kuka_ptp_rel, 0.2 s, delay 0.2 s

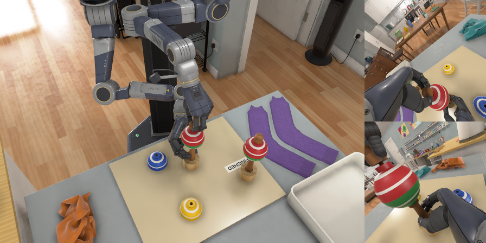R joints 0 32 -79 82 -37 -84 162, 518 69 81, 74 47 -47, 54 -84 0, 16, tips 16 30 124, 25 60 126, 7 62 125, -10 43 56, -22 42 51. L joints -74 90 80 96 -90 -63 0, 522 75 252, -1 -1 -100, -93 -38 1, 19, tips 16 -28 124, 24 -62 125, 6 -63 125, -10 -41 58, -21 -41 53. Torso joints 592. Base. Camera 1140 -35 1016, -64 8 -77, 12 99 0

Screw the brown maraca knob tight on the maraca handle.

R: PTP_REL {A1 0.01, A2 0.01, A3 0.00, A4 0.11, A5 0.00, A6 -0.08, A7 -0.07}
R: GRIP(1.5)
L: PTP_REL {A1 6.09, A2 1.83, A3 1.63, A4 0.09, A5 10.51, A6 -9.32, A7 -25.98}
L: GRIP(4.5)
L: SET_ring({ring_x -0.9, ring_y -0.7, ring_z -0.5})
